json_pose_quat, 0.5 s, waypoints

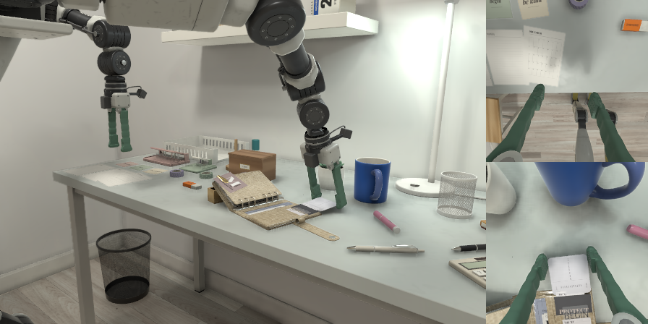R 779 -341 26, 31 -4 -95, -16 -99 -1, 72. L 480 234 137, 0 0 -100, -9 -100 0, 83. Camera -91 -869 346, 70 68 -22, 70 -71 0
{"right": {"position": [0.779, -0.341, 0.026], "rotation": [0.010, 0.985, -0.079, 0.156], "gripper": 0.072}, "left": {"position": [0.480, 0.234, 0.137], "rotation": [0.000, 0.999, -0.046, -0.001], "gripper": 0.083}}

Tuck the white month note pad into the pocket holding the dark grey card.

{"right": {"position": [0.772, -0.340, 0.026], "rotation": [0.009, 0.985, -0.079, 0.153], "gripper": 0.068}}
